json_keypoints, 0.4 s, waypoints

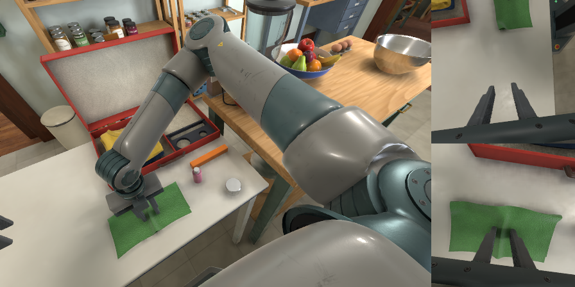R 425 4 14, 0 0 -100, 1 -100 0, 32. L 493 289 157, -3 0 -100, -100 -1 3, 39. Base. Camera 120 -41 625, 54 -36 -76, -55 -83 0
{"right": {"points": [424.8, 4.3, 134.0, 425.0, 29.8, 13.9, 425.3, -21.9, 14.1]}, "left": {"points": [497.5, 288.8, 276.5, 464.1, 288.5, 157.6, 522.8, 288.9, 155.6]}, "base": [0.0, 0.0, 0.000]}

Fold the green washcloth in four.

{"right": {"points": [425.0, 3.5, 131.2, 425.1, 25.5, 11.1, 425.3, -19.2, 11.3]}, "left": {"points": [497.7, 288.7, 276.6, 464.3, 288.5, 157.7, 522.9, 288.9, 155.7]}}
